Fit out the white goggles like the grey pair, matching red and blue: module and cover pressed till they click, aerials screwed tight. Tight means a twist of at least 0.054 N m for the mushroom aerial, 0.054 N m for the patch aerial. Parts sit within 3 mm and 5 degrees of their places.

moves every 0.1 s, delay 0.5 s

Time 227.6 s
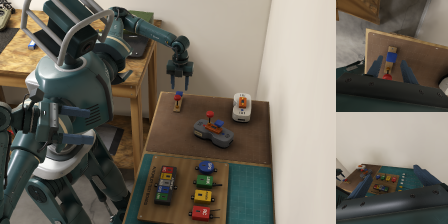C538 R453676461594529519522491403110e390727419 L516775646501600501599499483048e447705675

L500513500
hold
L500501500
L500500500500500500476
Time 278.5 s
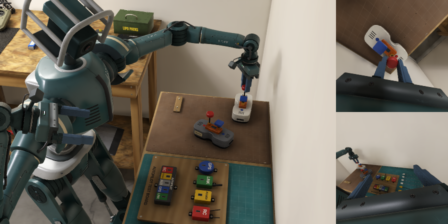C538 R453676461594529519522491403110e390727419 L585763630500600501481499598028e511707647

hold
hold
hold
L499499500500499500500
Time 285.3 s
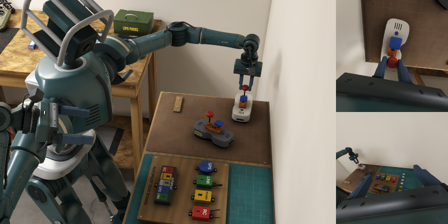C538 R453676461594529519522491403110e390727419 L585763630501600501407500536028e511708647

L500503500500534500500
hold
hold
hold
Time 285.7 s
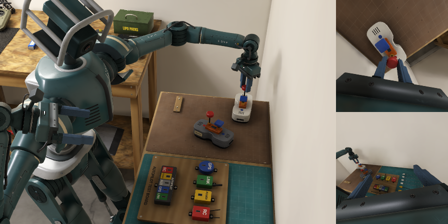C538 R453676461594529519522491403110e390727419 L585763630501600501462499592028e511707647

L500503500500501500510
hold
hold
hold
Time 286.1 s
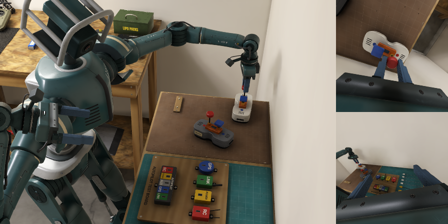C538 R453676461594529519522491403110e390727419 L585763630501600501501499600028e511708647

L500499500500495500500
L500498500500488500500
L500497500500475500500
L500498500499459500500
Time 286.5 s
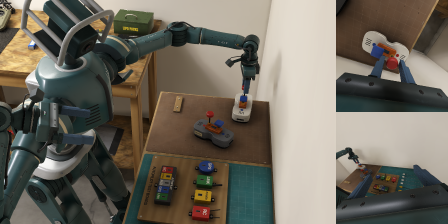C538 R453676461594529519522491403110e390727419 L585764630501600501502499600038e511708647

L500500500499448500500
L500501500500444500500e501498500
L500500500500444501500
L500499500500445500500
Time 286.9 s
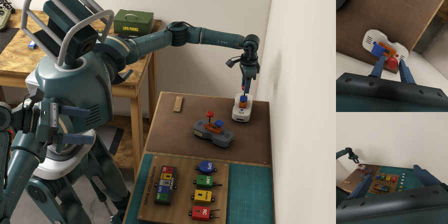C538 R453676461594529519522491403110e390727419 L585764630501600501489499599038e511708647

L500500500500445500500
L500500500500444500500
L500501500499444500500
L500500500499444500500
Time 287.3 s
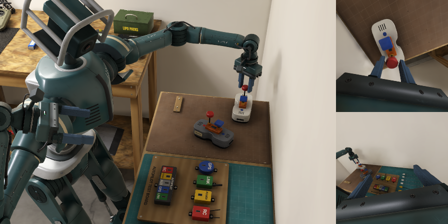C538 R453676461594529519522491403110e390727419 L585763630501600501424500565038e511707647

Re500500499 L500500500500445500500e500497500
L500500500500444500500
L500500499500444500500
L500500500500444500500
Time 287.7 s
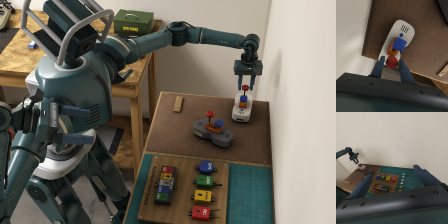C538 R453676461594529519522491403110e390728419 L585763630500600501400500490038e511707647

L500500500500445500500
L500500500499445500500
L500500500499444500500
L500500500500444500500
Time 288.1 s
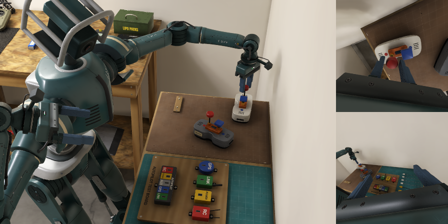C538 R453676461594529519522491403110e390727419 L585763630501600501439501420038e511707647

L500500500500444501500
L500500500500444501500e501497500
L500500500500444500500
L500500500500444500500
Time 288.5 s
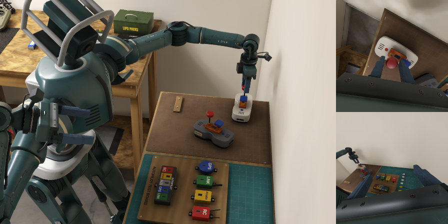C538 R453676461594529519522491403110e390727419 L585763630501600501516500401038e511707647

L500500500500445500500
L500500500500445500500
L500500500499445500500
L500500500499444500500
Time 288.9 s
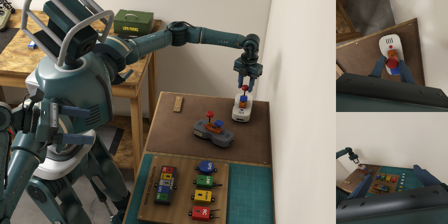C538 R453676461594529519522491403110e390727419 L585763630500600501583500445038e511707647

L500500500500457500500
L500500500500478500500
hold
hold
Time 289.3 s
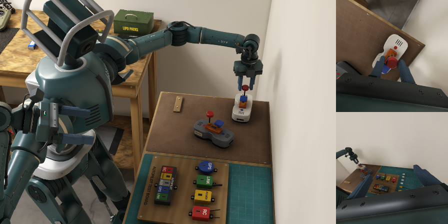C538 R453676461594529519522491403110e390727419 L585763630501600501597499522038e511707647

L500500500500500500486
hold
hold
hold
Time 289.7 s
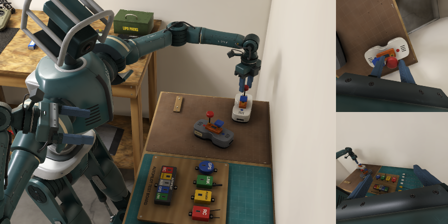C538 R453676461594529519522491403110e390727419 L585763630501600501575499566038e511708647

L500501500500505500500
L500503500500512500493
L500504500500525500504
L500504500500541500500e501498500
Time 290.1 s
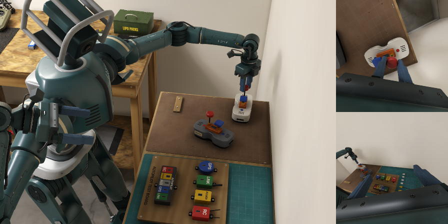C538 R453676461594529519522491403110e390727419 L585763630501600501575499567029e511708647

L500504500501552500500e501497500
L500504500501556500500
L500504500500556500500
L500504500500556500500
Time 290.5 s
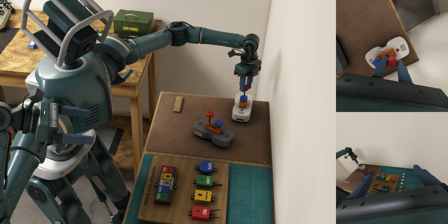C538 R453676461594529519522491403110e390727419 L585763630501600501582499557028e511708647

L500504500501556500500
L500504500500557500500
L500504500500557500500
L500504500500557500500
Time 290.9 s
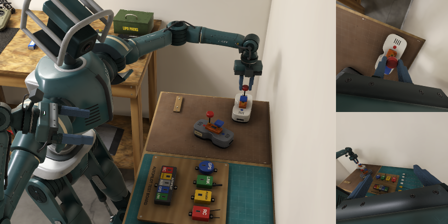C538 R453676461594529519522491403110e390728419 L585763630501600501599499486029e511707647

L500504500500556500500
L500504500500556500500
L500504500500557500500
L500504500500557500500e500498501
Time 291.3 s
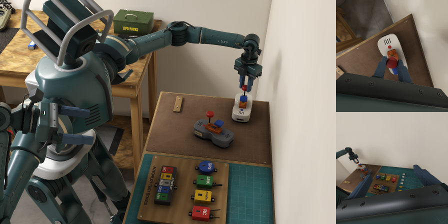C538 R453676461594529519522491403110e390728419 L585763630500600501558500418029e511707647

L500504500500556500500e499497501
L500504500500556500500
L500504500500557500500
L500504500500557500500
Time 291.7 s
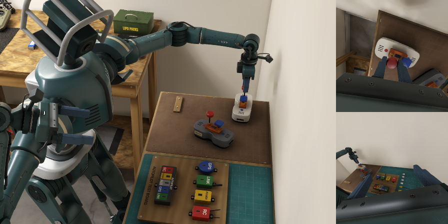C538 R453676461594529519522491403110e390728419 L585763630500600501480501402029e511708647

L500504500500556500500
L500503500500556500500
L500503500500556500500
L500503500500556500500
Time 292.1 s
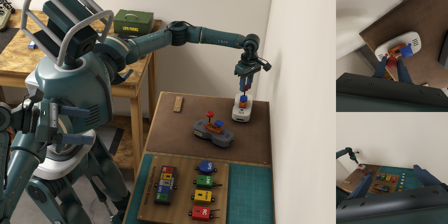C538 R453676461594529519522491403110e390727419 L585763630500600501415501447029e511707647

L500503500500556500500
L500503500500557500500
L500503500500557500500e500498501
L500503500500556500500
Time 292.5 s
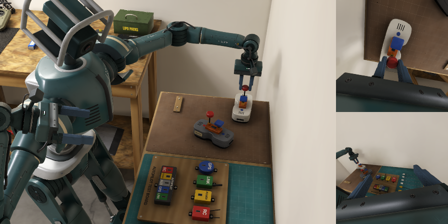C538 R453676461594529519522491403110e390727419 L585763630500600501403500526029e511707647

L500503500500544500500
L500503500500523500500
hold
hold
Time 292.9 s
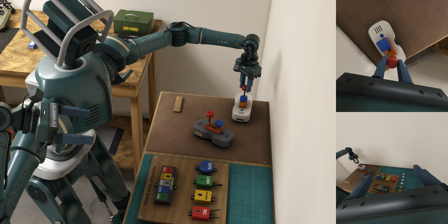C538 R453676461594529519522491403110e390727419 L585763630500600501453499588029e511708647

L500503500500500500510
hold
hold
hold
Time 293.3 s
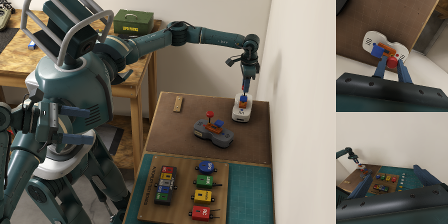C538 R453676461594529519522491403110e390727419 L585763630501600501501499600029e511707647

hold
L500501500
L500500500500499500500
L500499500500492500500
L500497500500483500500
L500497500499467500500
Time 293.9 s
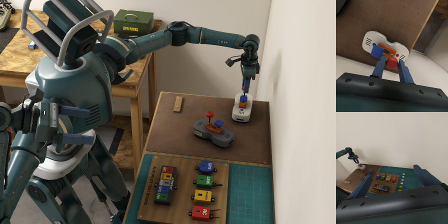C538 R453676461594529519522491403110e390727419 L585764630501600501501499600038e511707647

L500499500499453500500
L500501500500445500500
L500500500500444500500
L500500500500444500500
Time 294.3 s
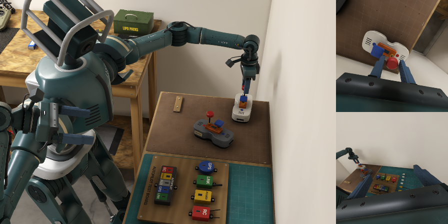C538 R453676461594529519522491403110e390727419 L585764630501600501497499600039e511707647

L500500500500444500500e501497500
Re497500500 L500500500500445500500
L500500500499445500500
L500500500499444500500
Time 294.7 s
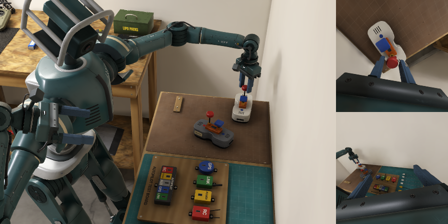C538 R453676461594529519522491403110e390727419 L585764630501600501440500580039e511708647

L500500500500444500500e501497501
L500500500500444500500
L500500500500444500500
L500500500499444500500
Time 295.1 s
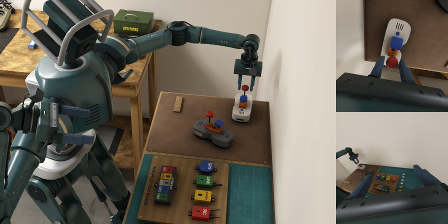C538 R453676461594529519522491403110e390727419 L585763630501600501401501511039e511707647

L500500500499445500500
L500500500500444500500
L500500500500444501500
L500500499500445501500
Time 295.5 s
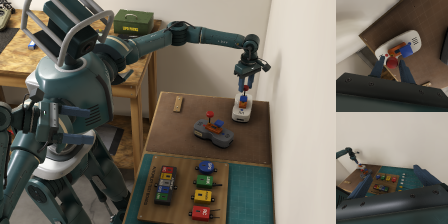C538 R453676461594529519522491403110e389727419 L585763630501600501424501435039e511707647

L500500500500445500500
L500500500500444500500e500497501
L500500501500444500500
L500500500500445500500
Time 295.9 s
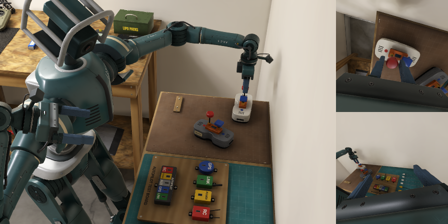C538 R453676461594529519522491403110e390727419 L585763630501600501496501400039e511707647

L500501500500444500500
L500500500499444500500
L500500500499445500500
L500500500500445500500
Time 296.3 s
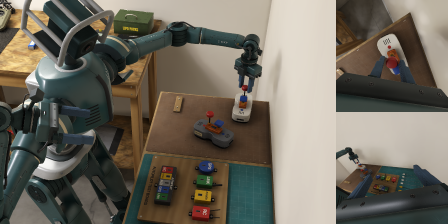C538 R453676461594529519522491403110e390727419 L585763630500600501570500429039e511707647

L500500500500448501500
L500500500500467500500
L500500500500487500500
hold
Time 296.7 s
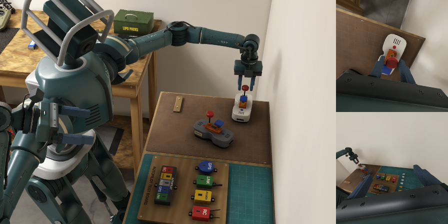C538 R453676461594529519522491403110e390727419 L585764630501600501600499502039e511707647

L500500500500500500485
hold
hold
hold
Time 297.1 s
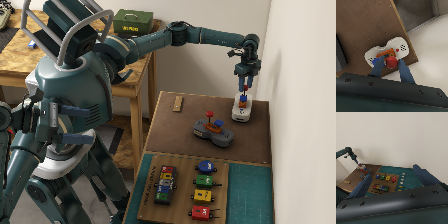C538 R453676461594529519522491403110e390727419 L585764630501600501576499565039e511708647

L500500500500502500500
L500502500500508500494
L500503500500517500500e501498500
L500503500500533500500
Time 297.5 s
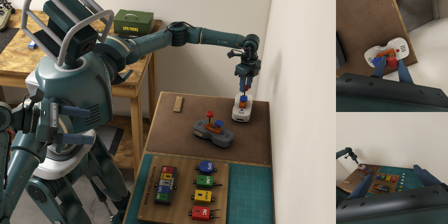C538 R453676461594529519522491403110e390727419 L585764630501600501575499567029e511708647

L500504500500548500500
L500504500500555500500
L500503500500557500500
L500503500501557500500
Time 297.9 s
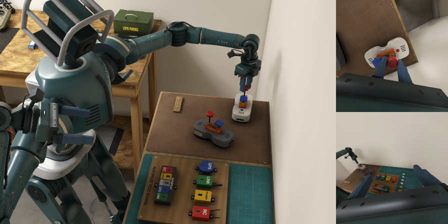C538 R453676461594529519522491403110e390727419 L585764630501600501578499563028e511708647

L500503500501557500500
L500503500500556500500
L500503500500557500500
L500503500500556500500e500498501
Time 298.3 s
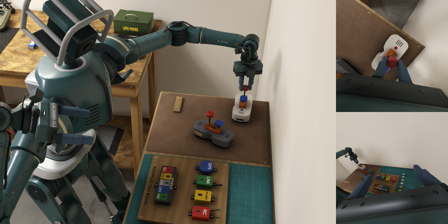C538 R453676461594529519522491403110e390728419 L585764630501600500600499507028e511707647

L500503500500557500500
L500503500500556500500
L500503500500556500500
L500503500500556500500
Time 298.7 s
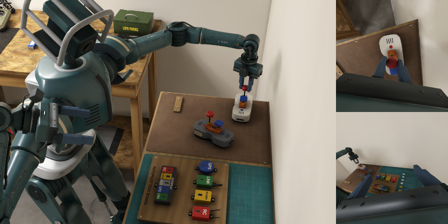C538 R453676461594529519522491403110e390728419 L585764630500600501573500432028e511708647

L500503500500556500500
L500503500500556500500
L500503500500557500500
L500503500500557500500e500498501
